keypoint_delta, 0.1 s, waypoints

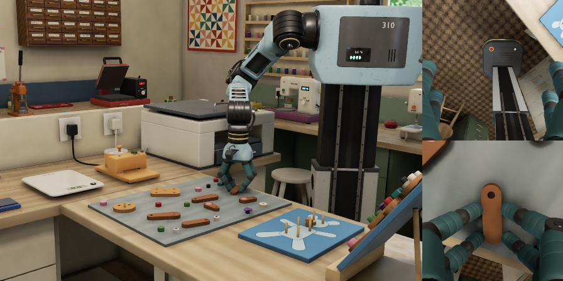R 85 431 1403, 1 100 0, -94 0 35, 17, tips 19 -17 130, 19 16 130, -19 17 130, -19 -17 130. L 568 41 1172, 0 100 0, -100 0 3, 112, tips 19 66 131, 19 -66 131, -19 -66 131, -19 66 131. Base. Camera 455, 0 21 98, 100 -2 0

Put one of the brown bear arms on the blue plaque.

R503479496484501506511501496t500503499i500494498m500492498r500508498 L500500500 B500500500
